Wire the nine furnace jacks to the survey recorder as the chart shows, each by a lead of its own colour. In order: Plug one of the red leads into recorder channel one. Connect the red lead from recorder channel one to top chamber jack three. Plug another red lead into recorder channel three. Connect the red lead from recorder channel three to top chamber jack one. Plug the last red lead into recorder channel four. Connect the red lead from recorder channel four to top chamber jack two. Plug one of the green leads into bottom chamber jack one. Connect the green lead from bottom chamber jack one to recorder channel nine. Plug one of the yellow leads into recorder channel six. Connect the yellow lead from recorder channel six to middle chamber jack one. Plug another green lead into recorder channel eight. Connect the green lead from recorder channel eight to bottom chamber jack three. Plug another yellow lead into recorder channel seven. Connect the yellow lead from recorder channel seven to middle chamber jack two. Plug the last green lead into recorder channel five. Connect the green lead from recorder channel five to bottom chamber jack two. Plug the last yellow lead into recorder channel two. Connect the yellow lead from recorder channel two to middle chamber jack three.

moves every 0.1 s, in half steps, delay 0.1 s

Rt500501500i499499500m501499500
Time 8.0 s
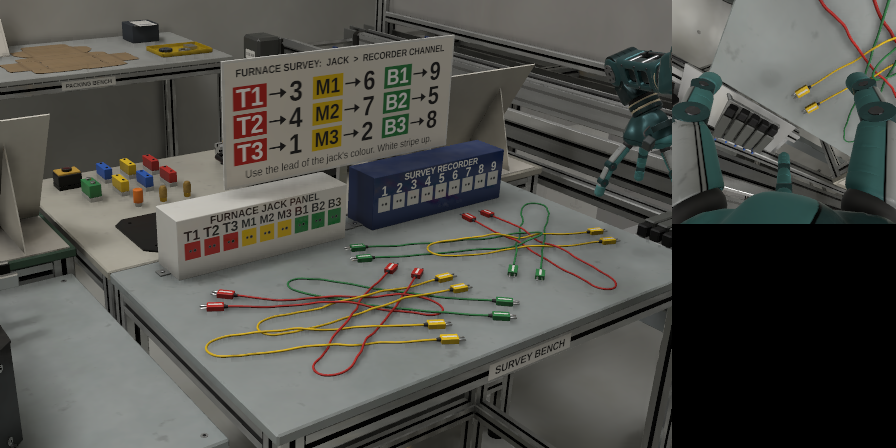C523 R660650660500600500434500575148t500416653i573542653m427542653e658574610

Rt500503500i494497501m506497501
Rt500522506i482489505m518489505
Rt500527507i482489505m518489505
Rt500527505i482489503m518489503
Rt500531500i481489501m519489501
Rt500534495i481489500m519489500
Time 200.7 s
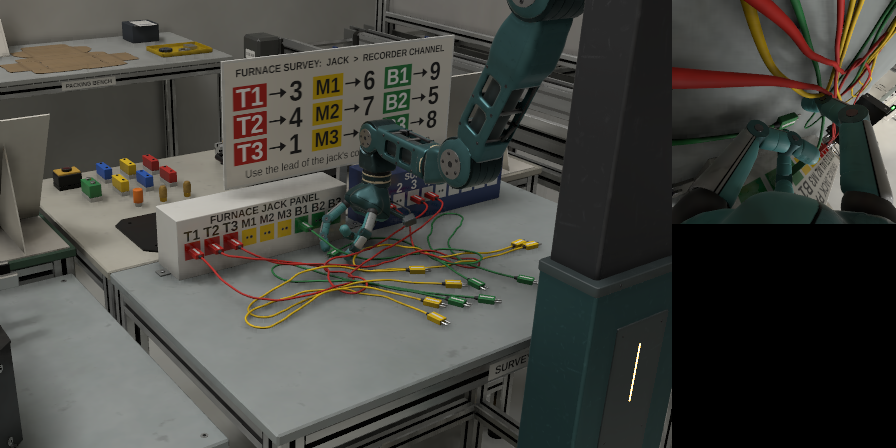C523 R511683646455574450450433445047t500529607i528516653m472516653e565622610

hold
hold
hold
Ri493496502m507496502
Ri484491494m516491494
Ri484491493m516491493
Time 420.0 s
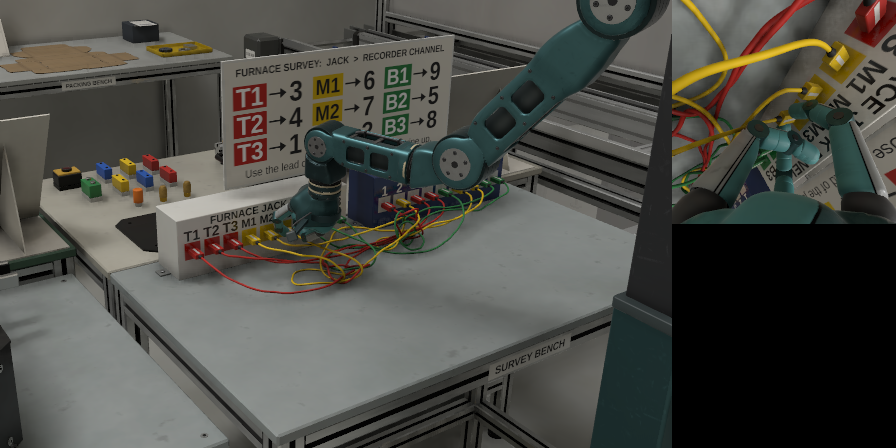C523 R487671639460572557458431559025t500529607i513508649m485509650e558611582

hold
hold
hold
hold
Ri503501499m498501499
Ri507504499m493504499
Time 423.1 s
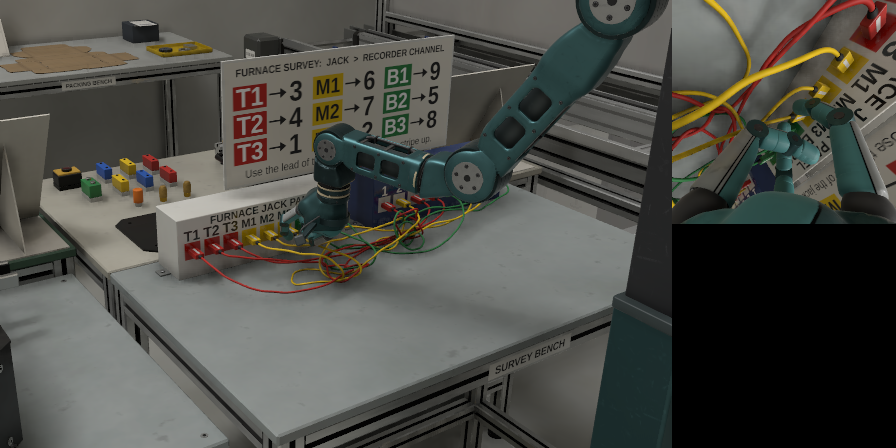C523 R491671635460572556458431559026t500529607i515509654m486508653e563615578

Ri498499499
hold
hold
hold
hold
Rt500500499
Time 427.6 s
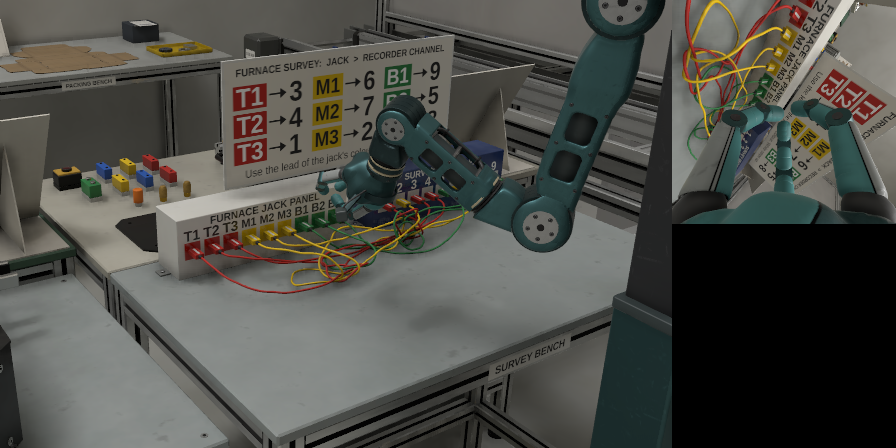C523 R507639611449548571472413540028t500479652i520512653m480511652e586627559

Rt500481501i516509500m484509500
Rt500483499i516509500m484509500
Rt500482499i516509500m484509500
Rt500481500i516509500m484509500
Rt500481500i516509500m484509500
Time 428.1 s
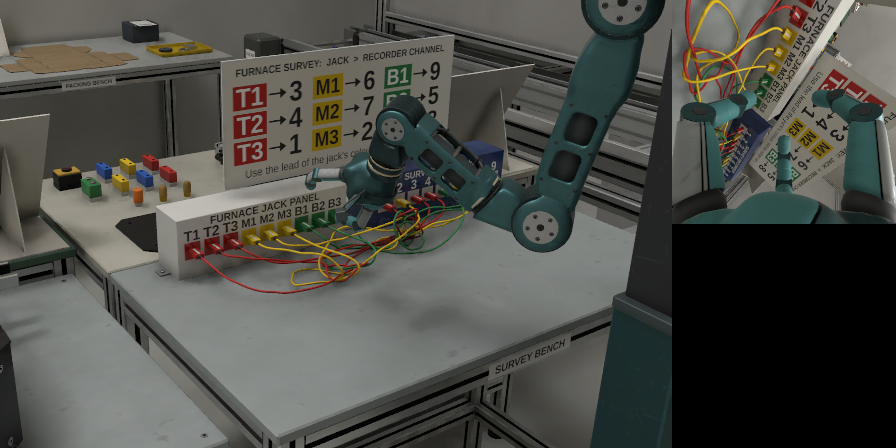C523 R507639611449548571472413540086t500448653i544526653m456525653e586627559

Rt500485500i516509500m484509500
Rt500484500i516509500m484509500
Rt500483499i516509499m484509499
Rt500486500i510506500m487508499
Ri508505499
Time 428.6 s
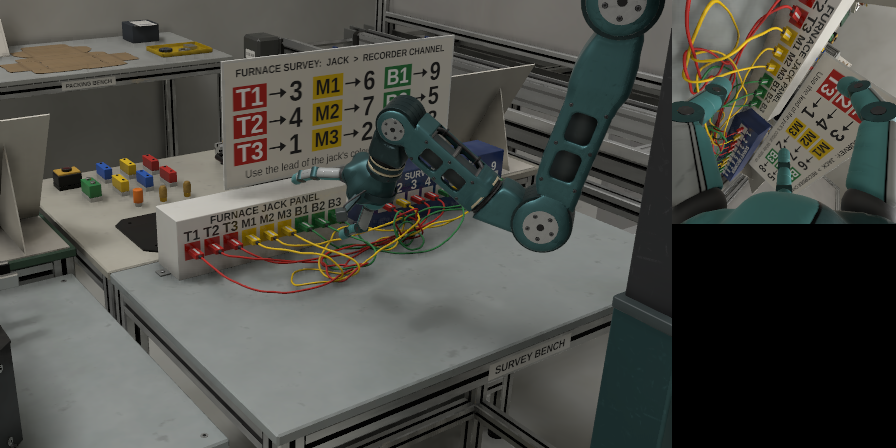C523 R507639611449548571472413540138t500423653i567539653m433539653e586627559

Rt500497501m496502500
Rt500497500
Rt500497499
Rt500499499
hold
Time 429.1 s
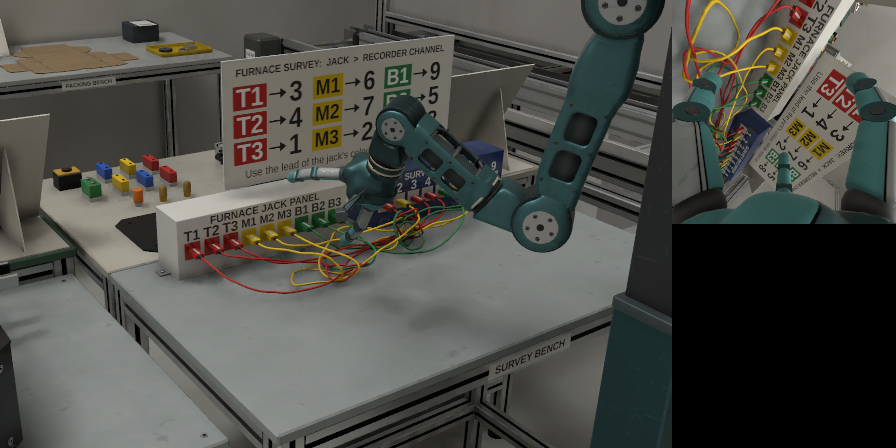C523 R507639611449548571472413540148t500416652i573542652m427542652e586627559

hold
hold
hold
hold
hold
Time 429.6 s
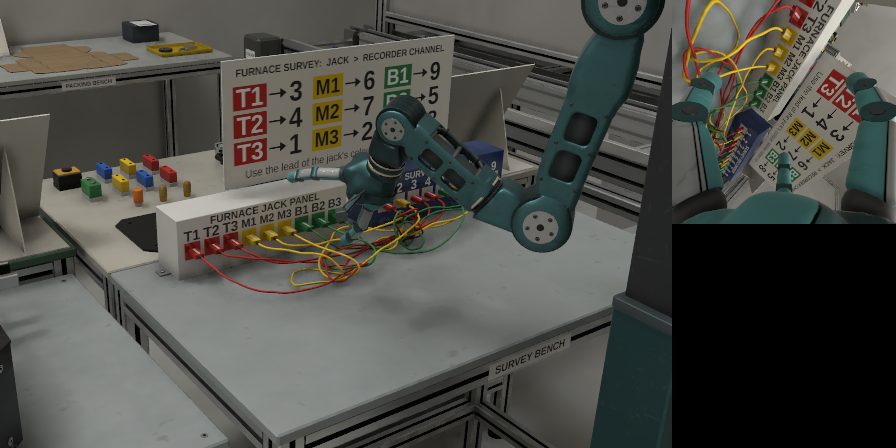C523 R507639611449548571472413540148t500416652i573542652m427542652e586627559

hold
hold
hold
hold
hold
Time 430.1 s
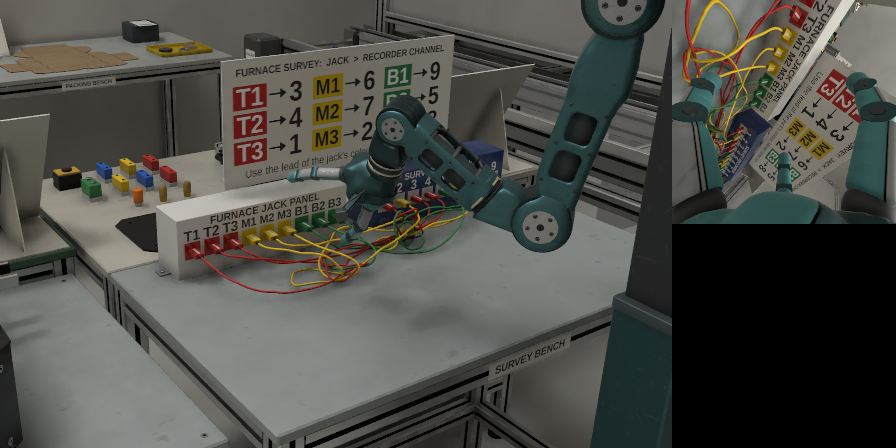C523 R507639611449548571472413540148t500416652i573542652m427542652e586627559

done
